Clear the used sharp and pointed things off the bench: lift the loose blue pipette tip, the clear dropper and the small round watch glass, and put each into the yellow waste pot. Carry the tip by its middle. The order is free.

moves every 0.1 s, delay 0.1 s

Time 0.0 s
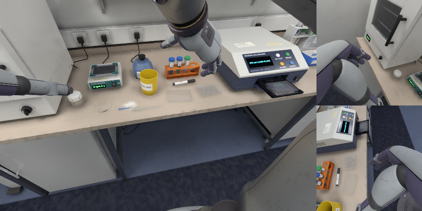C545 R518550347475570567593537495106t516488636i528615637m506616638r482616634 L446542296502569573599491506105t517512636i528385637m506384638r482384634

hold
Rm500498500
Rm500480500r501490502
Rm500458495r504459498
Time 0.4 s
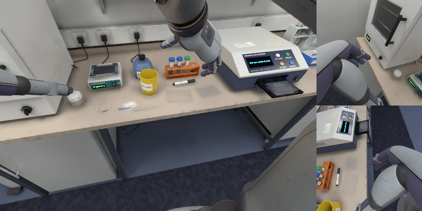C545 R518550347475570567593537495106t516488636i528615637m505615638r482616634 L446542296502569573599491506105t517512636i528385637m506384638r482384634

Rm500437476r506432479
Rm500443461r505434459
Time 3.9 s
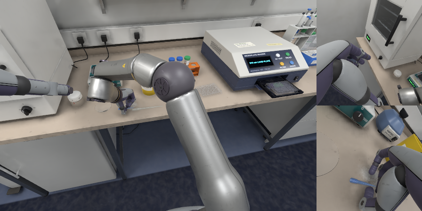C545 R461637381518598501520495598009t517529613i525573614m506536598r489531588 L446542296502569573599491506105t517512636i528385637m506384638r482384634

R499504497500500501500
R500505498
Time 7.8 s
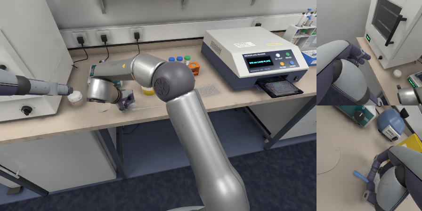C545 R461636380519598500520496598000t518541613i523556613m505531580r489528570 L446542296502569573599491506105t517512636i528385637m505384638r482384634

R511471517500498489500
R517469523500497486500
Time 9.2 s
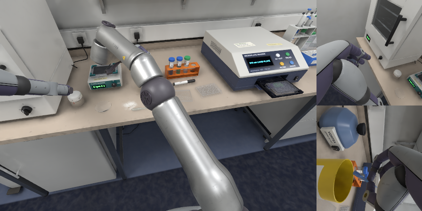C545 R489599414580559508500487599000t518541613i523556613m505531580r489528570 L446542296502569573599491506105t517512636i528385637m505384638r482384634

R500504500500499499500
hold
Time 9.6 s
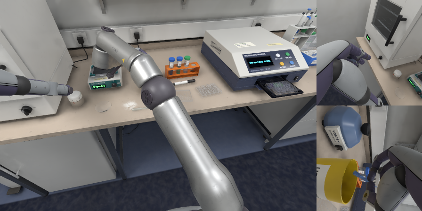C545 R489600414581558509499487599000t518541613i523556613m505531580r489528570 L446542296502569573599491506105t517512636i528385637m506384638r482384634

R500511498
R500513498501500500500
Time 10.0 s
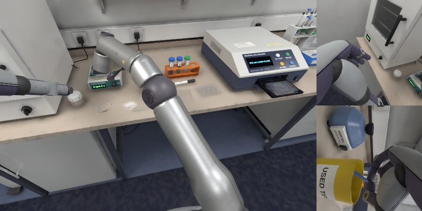C545 R489605414581558509499486599000t518541613i523556614m505532579r489528570 L446542296502569573599491506105t517512636i528385637m505384638r482384634

hold
R500500500
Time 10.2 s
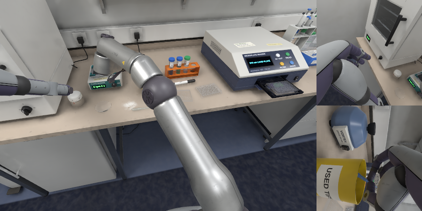C545 R489606413580559509499486599000t518541613i523556614m506532579r489528570 L446542296502569573599491506105t517512636i528385637m506384638r482384634

hold
Rt500504497i500498499
Rt500501499i500499500
R500499500t500499500i500501500
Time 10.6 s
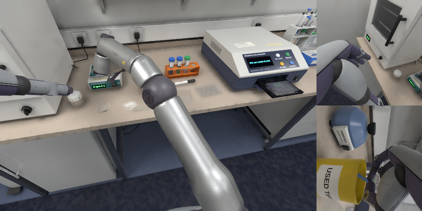C545 R489606414580559509499486599000t518541614i523556614m506532579r489528570 L446542296502569573599491506105t517512636i528385637m506384638r482384634

Rt500498500i500502500
Rt500497501i500503500
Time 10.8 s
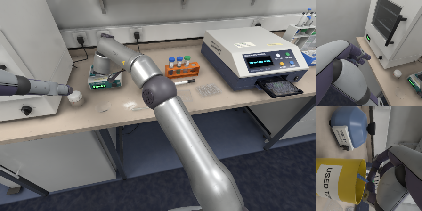C545 R489606414580559509499486599000t518540614i524557614m506532579r489528570 L446542296502569573599491506105t517512636i528385637m506384638r482384634

Rt500497500i500503500
Rt500494500i501508500m500501508r500500507
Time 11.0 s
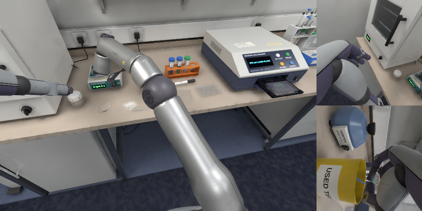C545 R489606414580559509499486599000t518538614i524559614m506532579r489528570 L446542296502569573599491506105t517512636i528385637m505384638r482384634

Rt500490499i501513500m500502513r500501510
Rt500492500i501512500m500502513r500501512
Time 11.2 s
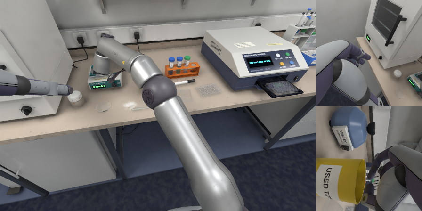C545 R489606414580559509499486599000t518533614i524566614m506533586r489528577 L446542296502569573599491506105t517512636i528385637m505384638r482384634

Rt500496500m500503509r500502510
Rt499500499m500502507r500502507
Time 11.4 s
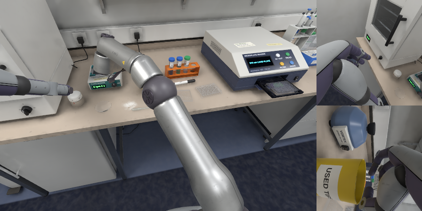C545 R489606414580559509499486599008t518529614i525572614m506535593r489529584 L446542296502569573599491506105t517512636i528385637m506384638r482384634

Rt499500499i500501500r500502504
R496494499500500501500t500497500i501504500m500501503
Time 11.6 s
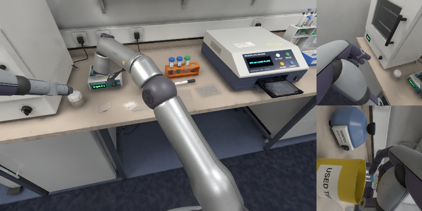C545 R489606414580559509499486599009t517529613i525573614m506536597r489530587 L446542296502569573599491506105t517512636i528385637m506384638r482384634

R491486498500500502500t500497501i500503500
R486487489500500505500r500500501
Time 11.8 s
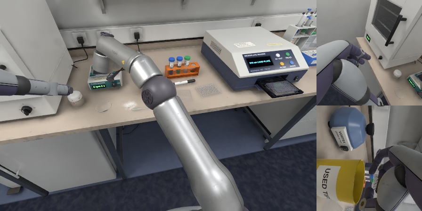C545 R487603413579560509500486599012t517527613i525576614m506536598r489531588 L446542296502569573599491506105t517512636i528385637m505384638r482384634

R484494477500501509500
R485503466500501512500
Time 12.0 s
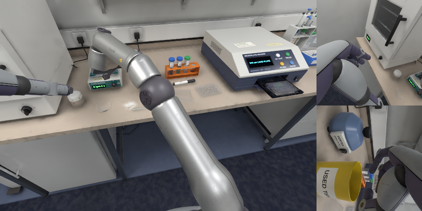C545 R485602410577564509500486599013t517526614i525576614m505536598r489531588 L446542296502569573599491506105t517512636i528385637m505384638r482384634

R488513459499501513500
R490518455499502514500
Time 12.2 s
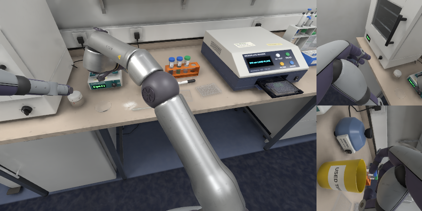C545 R481603402570571509502486599013t517526614i525576614m505536598r489531588 L446542296502569573599491506105t517512636i528385637m505384638r482384634

R490519455499502514500
R490521456499502514500
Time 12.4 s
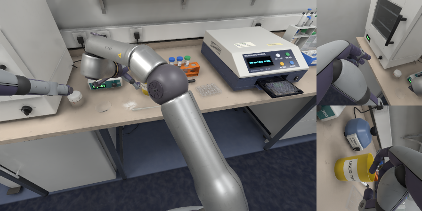C545 R478609390561579508505487599013t517526614i525576614m505536598r489531588 L446542296502569573599491506105t517512636i528385637m506384638r482384634

R490525458499502514500
R493532470499502512500
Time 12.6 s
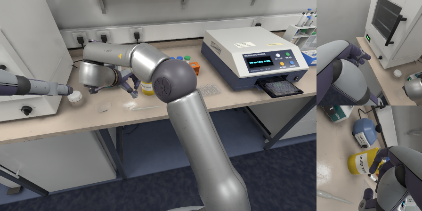C545 R475615380552585507507487599013t517526614i525576614m506536598r489531588 L446542296502569573599491506105t517512636i528385637m506384638r482384634

R498540486499501509500
R501540497499501507500
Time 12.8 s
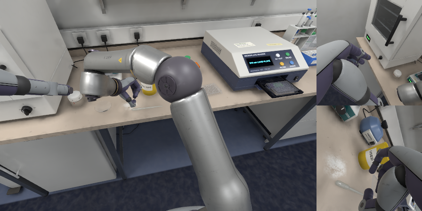C545 R474624377546588506509488599013t517526614i525576614m506536598r489531588 L446542296502569573599491506105t517512636i528385637m505384638r482384634

R501531500499501505500
R500518500
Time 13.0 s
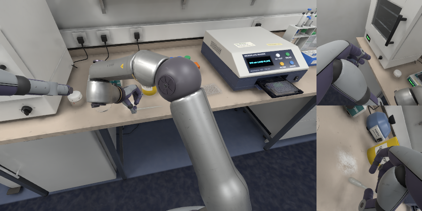C545 R474629377544590506510489599013t517526614i525576614m506536598r489531588 L446542296502569573599491506105t517512636i528385637m505384638r482384634

R500507500
hold
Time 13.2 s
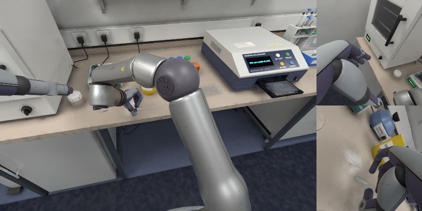C545 R474633377543590505510489599013t517526614i525576614m505536598r489531588 L446542296502569573599491506105t517512636i528385637m505384638r482384634

hold
R500500500
R500502501500500501500
R499505501
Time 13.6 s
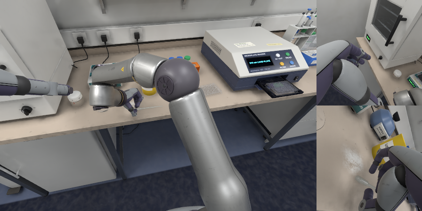C545 R474633377542590505510489599013t517526614i525576614m505536598r489531588 L446542296502569573599491506105t517512636i528385637m506384638r482384634

R499506501
R500506500
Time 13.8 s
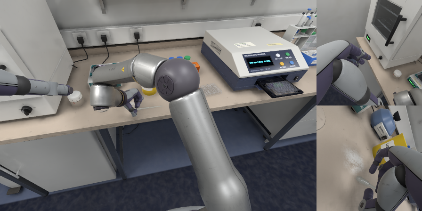C545 R474634377542591505510490599013t517526614i525576614m506536598r489531588 L446542296502569573599491506105t517512636i528385637m505384638r482384634

R500505500
R500505500
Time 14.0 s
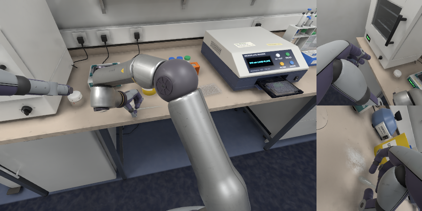C545 R474635377542591505510490599013t517526614i525576614m506536598r489531588 L446542296502569573599491506105t517512636i528385637m505384638r482384634

R500505500
R500506500
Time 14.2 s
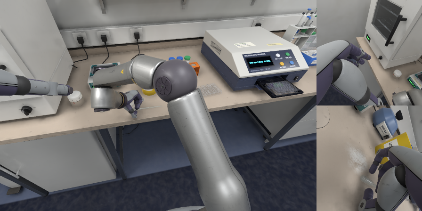C545 R474636377542591505510489599013t517526614i525576614m506536598r489531588 L446542296502569573599491506105t517512636i528385637m505384638r482384634

R500506500
R500506500
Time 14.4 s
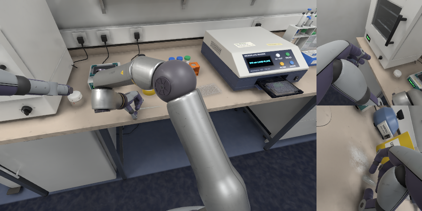C545 R474638377542591505510489599013t517526614i525576614m506536598r489531588 L446542296502569573599491506105t517512636i528385637m505384638r482384634

R500500500
hold
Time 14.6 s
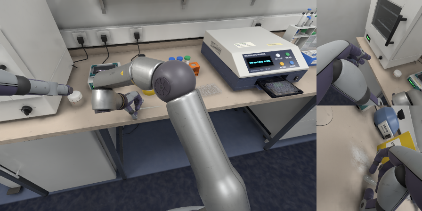C545 R474638377542591505510489599013t516527613i525576614m506536598r489531588 L446542296502568573599491506105t517512636i528385637m505384638r482384634

hold
hold
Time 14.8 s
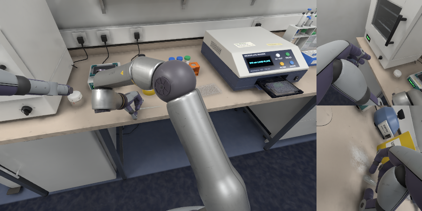C545 R474638377542591505510490599013t517526614i525576614m505536598r489531588 L446542296502569573599491506105t517512636i528385637m505384638r482384634

hold
Rt501500500
Rt501504499i500496500
Ri500495500
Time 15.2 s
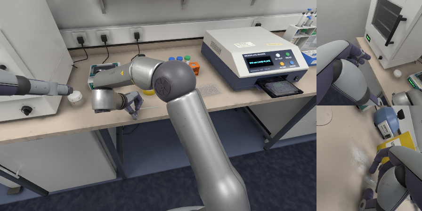C545 R474638377542591505510490599013t517527614i525576614m506536598r489531588 L446542296502569573599491506105t517512636i528385637m505384638r482384634

Rt500504499i500495500
Rt500503500i500495500
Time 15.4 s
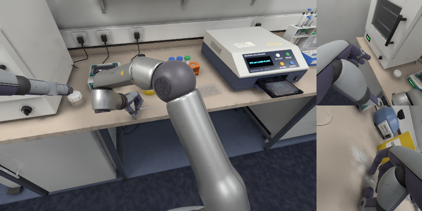C545 R474638377542591505510490599008t517530613i525572614m505536598r489531588 L446542296502569573599491506105t517512636i528385637m506384638r482384634

Ri500495500
Rt500503500i500495500
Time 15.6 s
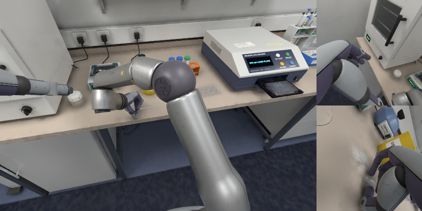C545 R474638377542591505510489599004t517532613i525568614m506536598r489531588 L446542296502569573599491506105t517512636i528385637m505384638r482384634

Rt500503500i500495500
Rt500503500i500495500
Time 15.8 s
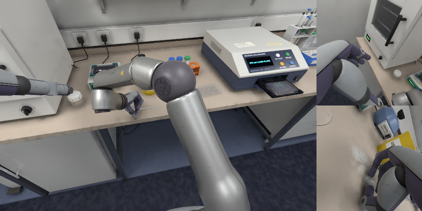C545 R474638377542591505510489599001t517533613i524565614m506536598r489531588 L446542296502569573599491506105t517512636i528385637m505384638r482384634

Rt500503500i500495500
Rt500504500i500495500
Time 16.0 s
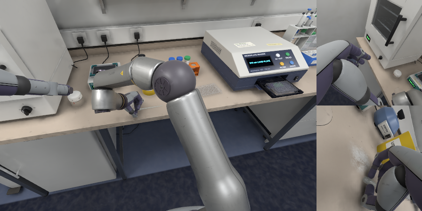C545 R474638377542591505510489599000t517535613i524562614m505536598r489531588 L446542296502569573599491506105t517512636i528385637m506384638r482384634

Rt500499500i500500499
Rt500501498i500499498m500499498r500500498
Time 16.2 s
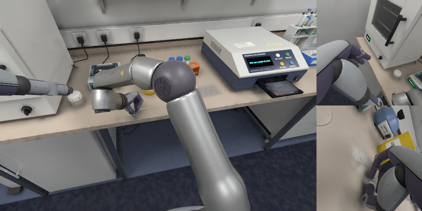C545 R474638377542591505510489599000t517536614i524561614m506536598r489531588 L446542296502569573599491506105t517512636i528385637m506384638r482384634

R501501500t501503497i500497497m500498495r500498495
R501501500t501504498i500496498m500498495
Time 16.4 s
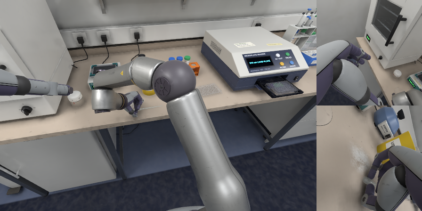C545 R474638377542591505510489599000t517536612i524561613m505536597r489530587 L446542296502569573599491506105t517512636i528385637m505384638r482384634

R501501500t500503499m500498495r500499495
Rt500501499i500497499m500498495r500499495
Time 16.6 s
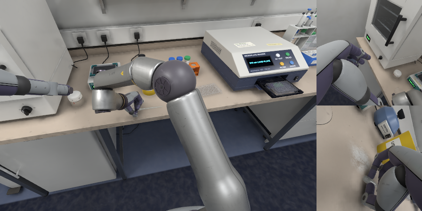C545 R474638377542591505510489599000t518537613i524561613m505534593r489529584 L446542296502569573599491506105t517512636i528385637m506384638r482384634

R501502500t499500499m500498495r500499495
Rm500499495r500499495
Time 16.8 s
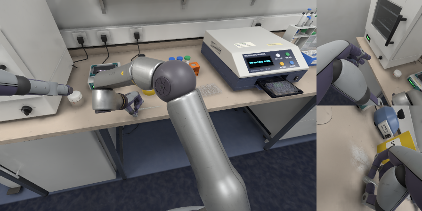C545 R474638377542591505510489599000t518537613i524561613m506533590r489528580 L446542296502569573599491506105t517512636i528385637m506384638r482384634

R500501500t500501499i500498500r500500496
Rt500502499i500497500m500500496r500500497
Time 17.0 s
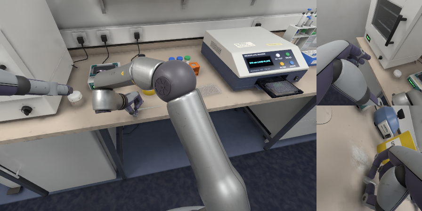C545 R474638377542591506510489599000t517537613i524561613m505532587r489528577 L446542296502569573599491506105t517512636i528385637m505384638r482384634

Rt500503499i500497499m500500496r500500496
Rt500503498m500499496r500500496
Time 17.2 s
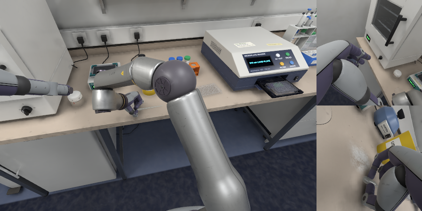C545 R474638377542591505510489599000t518537613i524561613m506532585r489528575 L446542296502569573599491506105t517512636i528385637m506384638r482384634

Rt500503498i500496498m500500496r500500496
Rm500500496
hold
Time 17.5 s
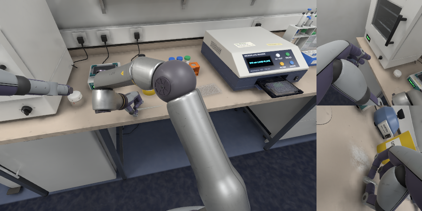C545 R474638377542591505510489599000t517538613i524561613m505532580r489528571 L446542296502569573599491506105t517512636i528385637m505384638r482384634

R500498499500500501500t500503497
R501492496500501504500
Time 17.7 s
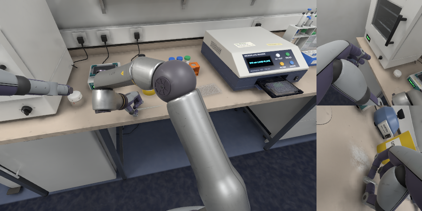C545 R474638377541591505510489599000t517538613i524561614m506532579r489528571 L446542296502569573599491506105t517512636i528385637m506384638r482384634

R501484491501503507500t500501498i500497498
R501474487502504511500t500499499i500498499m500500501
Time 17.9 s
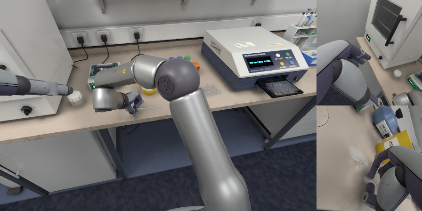C545 R475636376538592505512490599000t518538613i524561614m505532579r489528571 L446542296502569573599491506105t517512636i528385637m505384638r482384634

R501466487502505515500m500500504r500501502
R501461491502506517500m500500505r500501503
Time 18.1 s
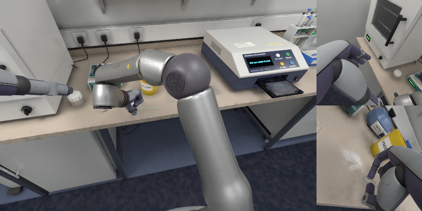C545 R474627372526596506518489598000t518537613i524561614m506532580r489528571 L446542296502569573599491506105t517512636i528385637m506384638r482384634

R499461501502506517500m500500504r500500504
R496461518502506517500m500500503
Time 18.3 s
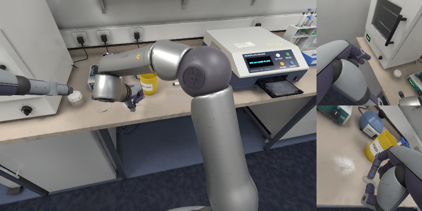C545 R474619372513599507523490597000t518537613i524561614m505532584r489529574 L446542296502569573599491506105t517512636i528385637m505384638r482384634

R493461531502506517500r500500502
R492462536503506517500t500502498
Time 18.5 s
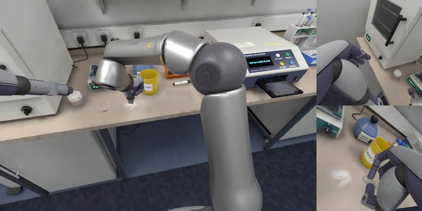C545 R471610378501600508529492595000t518537613i524561614m506532585r489528575 L446542296502569573599491506105t517512636i528385637m505384638r482384634

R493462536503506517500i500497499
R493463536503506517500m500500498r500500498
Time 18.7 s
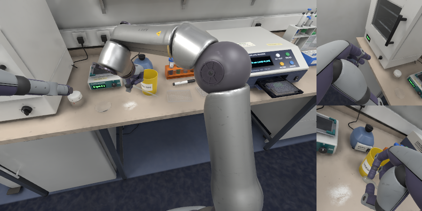C545 R469601386488599510534494594000t518537613i524561614m506532585r489529576 L446542296502568573599491506105t517512636i528385637m506384638r482384634

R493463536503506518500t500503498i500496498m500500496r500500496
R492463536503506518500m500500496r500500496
